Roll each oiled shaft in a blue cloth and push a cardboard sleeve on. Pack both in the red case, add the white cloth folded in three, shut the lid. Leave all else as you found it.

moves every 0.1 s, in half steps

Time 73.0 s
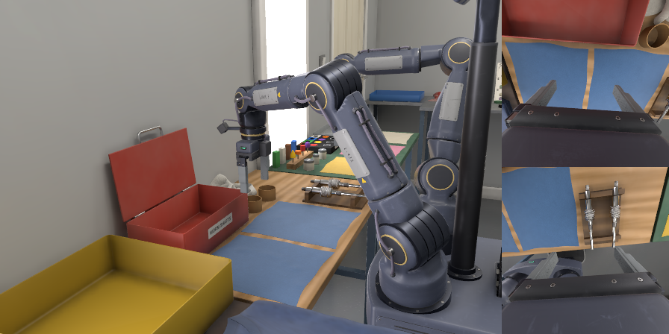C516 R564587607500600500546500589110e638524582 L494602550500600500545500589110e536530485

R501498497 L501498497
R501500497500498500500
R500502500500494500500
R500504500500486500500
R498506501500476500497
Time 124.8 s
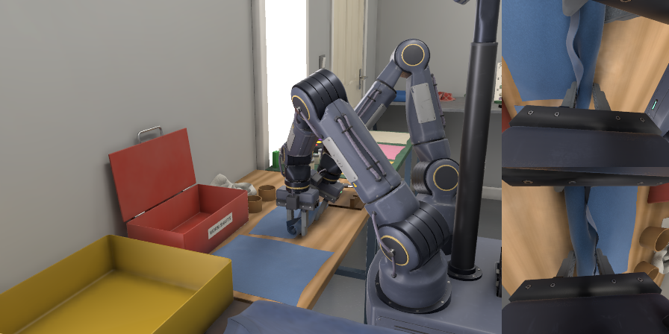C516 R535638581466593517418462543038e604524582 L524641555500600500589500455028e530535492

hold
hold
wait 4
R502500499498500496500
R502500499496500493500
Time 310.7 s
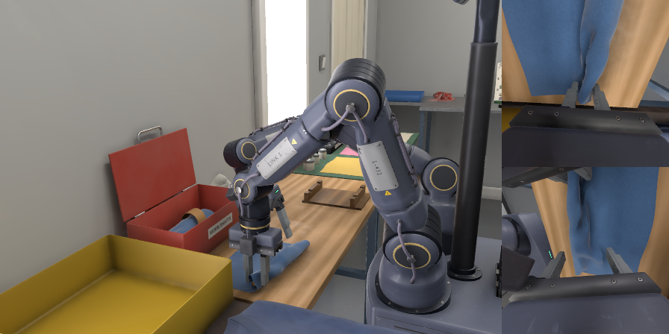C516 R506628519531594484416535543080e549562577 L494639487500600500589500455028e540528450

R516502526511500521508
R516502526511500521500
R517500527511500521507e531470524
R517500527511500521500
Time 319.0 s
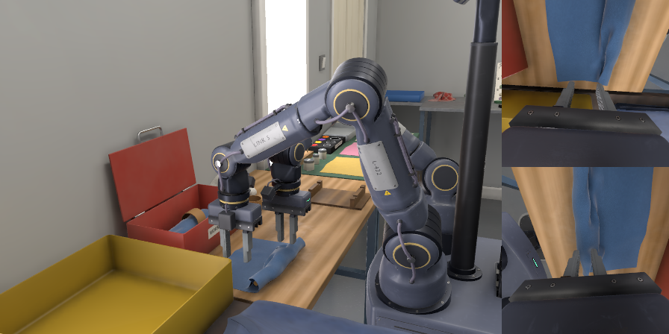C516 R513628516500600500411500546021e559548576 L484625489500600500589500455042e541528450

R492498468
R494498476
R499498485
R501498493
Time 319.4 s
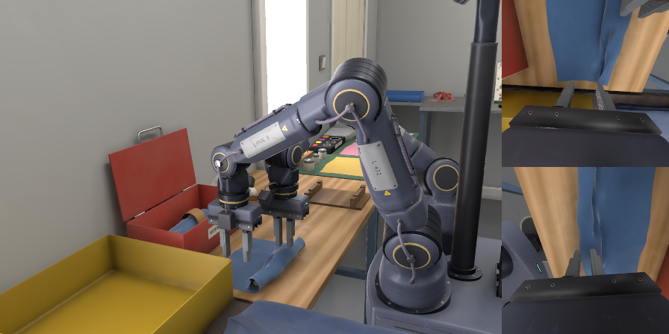C516 R512628511500600500411500546017e557549571 L484624489500600500589500455042e541528450

hold
R502498499
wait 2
R503500501
R503504501
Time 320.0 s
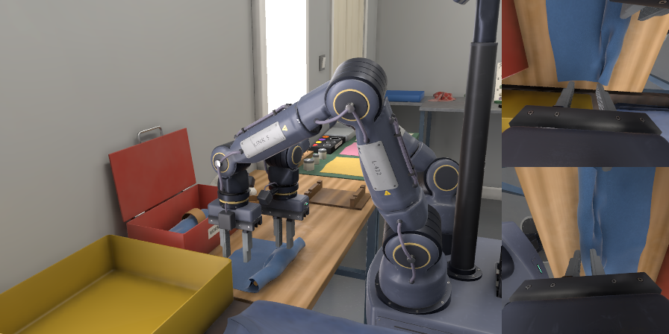C516 R512628510500600500411500546017e556549571 L484624489500600500589500455042e541528450

R503508501
R504510500
R504510500
R504510500
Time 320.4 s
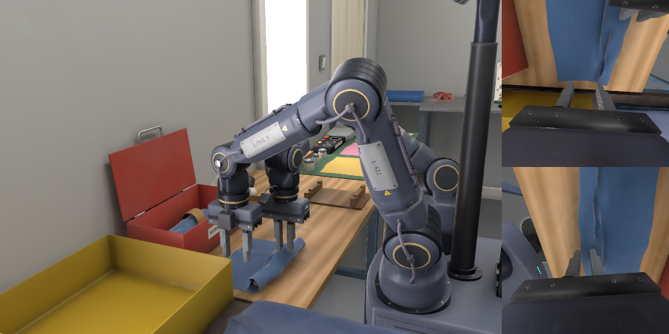C516 R512630510500600500411500546017e556550571 L484624489500600500589500455042e541528450

R503510501
R503510501
R503506501
R503504501
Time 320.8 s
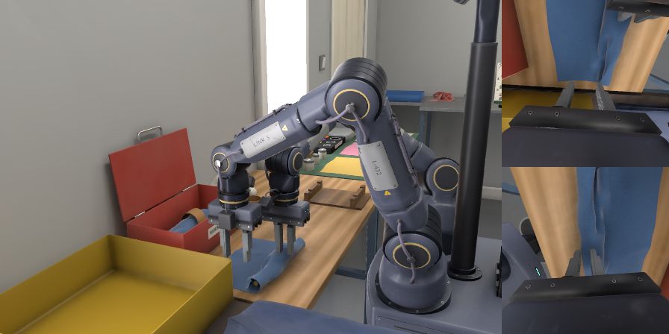C516 R512632510500600500411500546017e556550570 L484624489500600500589500455042e541528450

hold
hold
R499504503
R497504504
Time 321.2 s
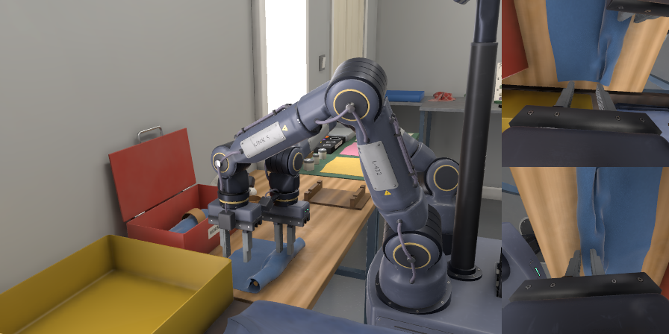C516 R512632510500600500411500546017e556550570 L484624489500600500589500455042e541528450

R494504505
R489504508
R487504509
R487504509
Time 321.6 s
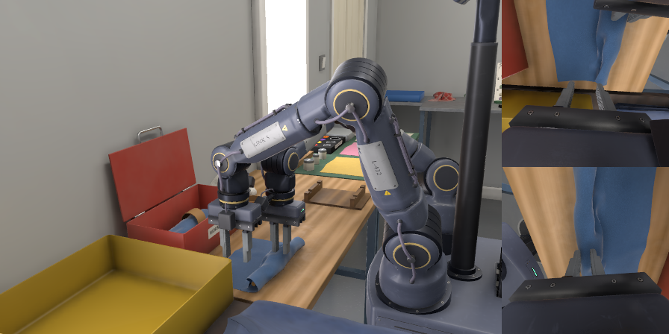C516 R509632511500600500411500546018e555551571 L484624489500600500589500455042e541528450

R489504508
R487502509500500500497
R487500509
R485500510
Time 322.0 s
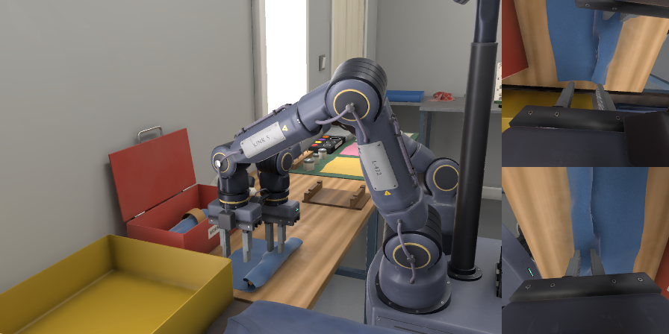C516 R506633513500600500411500546018e554552571 L484624489500600500589500455042e541528450

R485502510
R485502510
R485504510e492514506
R485504510
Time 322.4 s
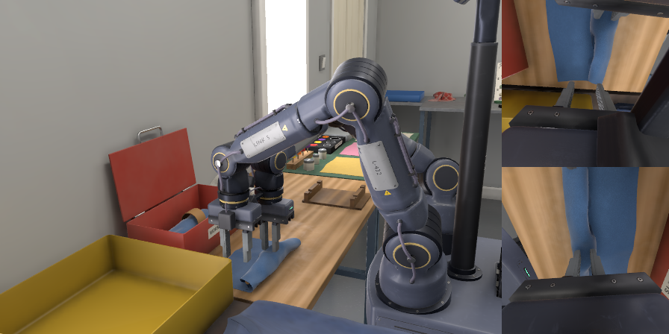C516 R503632514500600500411500546018e553554571 L484624489500600500589500455042e541528450

R490504507
R494504505
hold
hold
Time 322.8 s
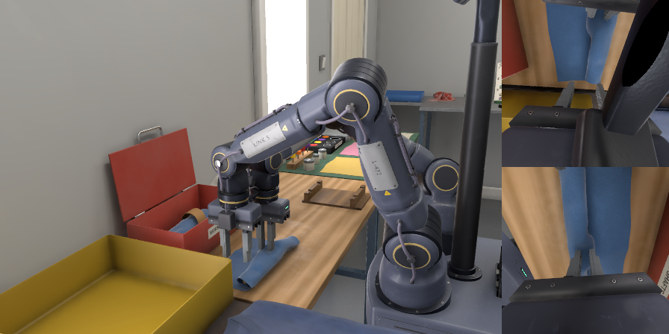C516 R501632516500600500411500546015e552555572 L484624489500600500589500455042e541528450

hold
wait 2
R501504502
R499504503
R496504505
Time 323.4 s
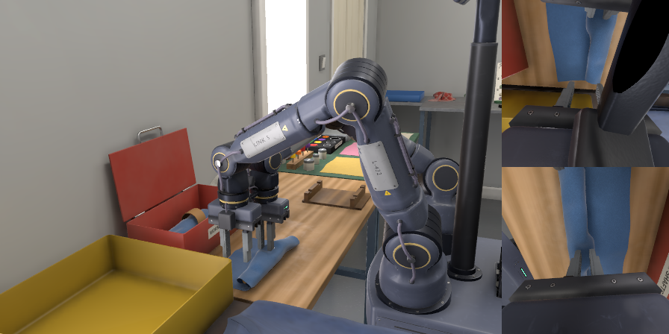C516 R500632516500600500411500546015e552555572 L484624489500600500589500455042e541528450

R492504506
R490504507
R489506508
R489508508
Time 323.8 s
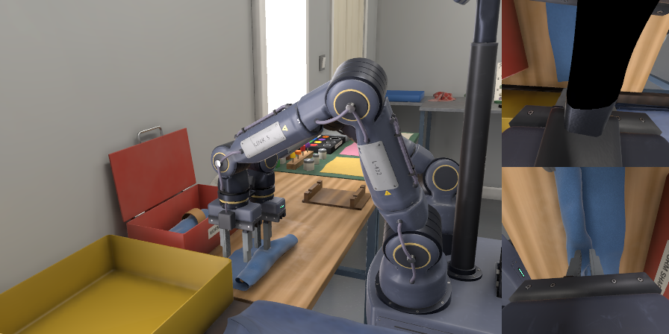C516 R498632517500600500411500546015e551556572 L484624489500600500589500455042e541528450

R489508508
R489510508
R489510508
R490512507
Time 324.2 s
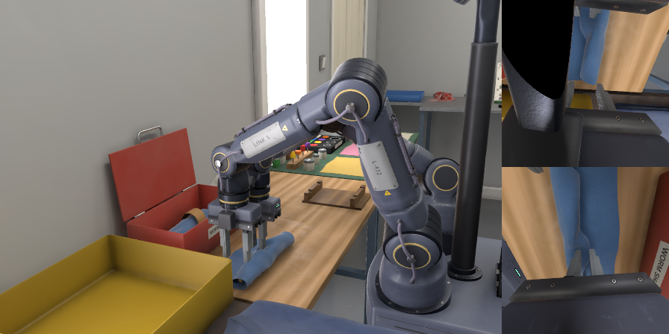C516 R495632518500600500411500546014e551557571 L484624489500600500589500455042e541528450

R490512507
R492514506500500500500
R494512505500500500503
R496510505
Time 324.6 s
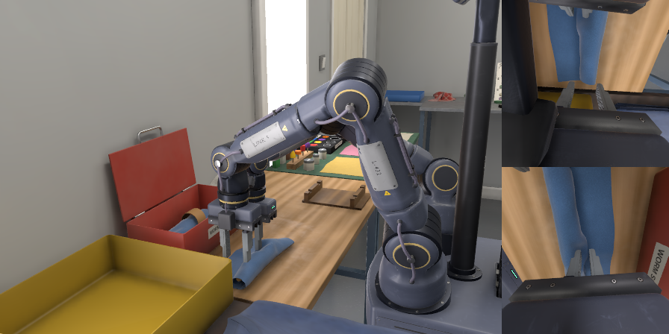C516 R493634520500600500411501546014e550559571 L484624489500600500589500455042e541528450

hold
R501506502
hold
hold
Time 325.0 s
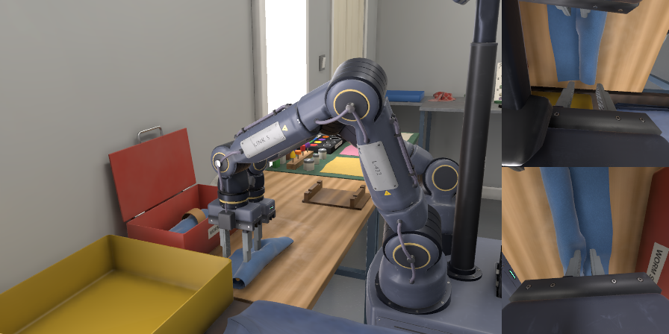C516 R492634520500600500411500546017e549559571 L484624489500600500589500455042e541528450

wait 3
R504504498
hold
R504502500
hold
R504500500
R502500499
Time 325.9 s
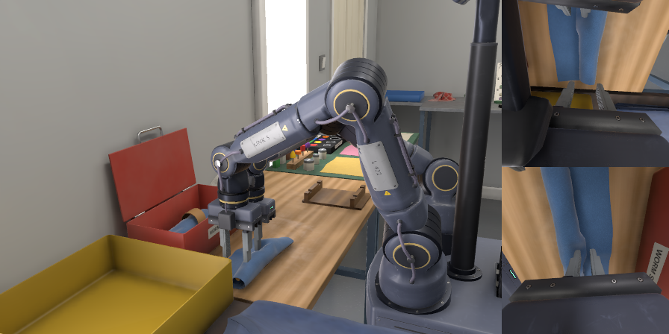C516 R492634520500600500411500546017e549559571 L484624489500600500589500455042e541528450

R502498499
R503496501
R503492501
R503488501
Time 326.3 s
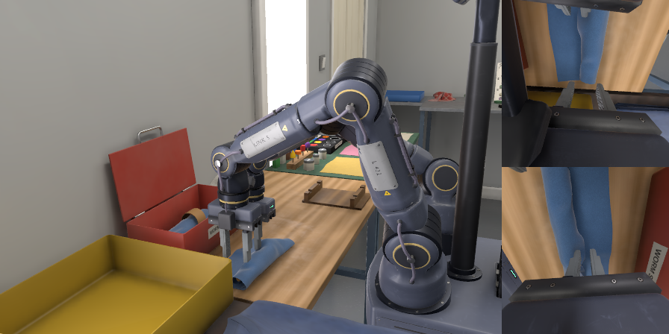C516 R492633520500600500411500546017e550559571 L484624489500600500589500455042e541528450

R503482501
R504478500
R510480497
R514484493
